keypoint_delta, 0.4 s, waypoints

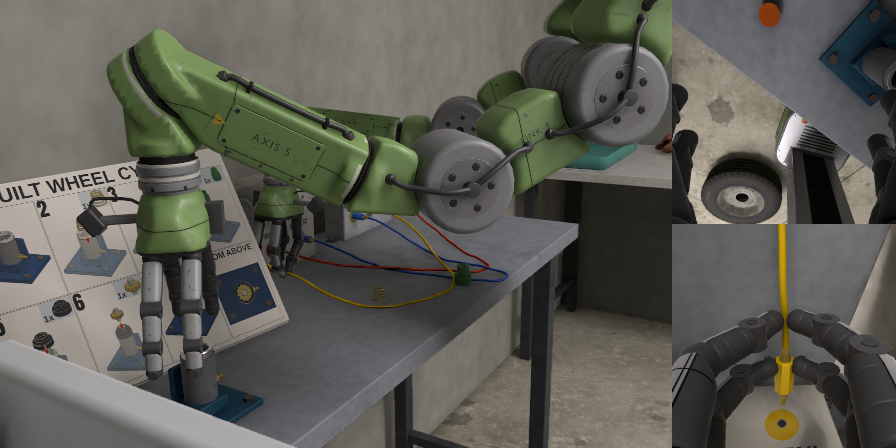R -122 397 1203, -8 99 -7, -50 -10 -86, 1, tips 18 -7 148, 18 10 148, -18 13 145, -18 -12 145. L -165 286 665, 0 100 0, -6 0 100, 126, tips 18 74 147, 18 -74 147, -18 -74 147, -18 74 147. Base. Camera 453, -1 26 97, 100 4 0

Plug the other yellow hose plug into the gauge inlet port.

R495499502499500496503501504t500527483i500461474m500468481r500531482 L500500500500500500500501500 B500500500
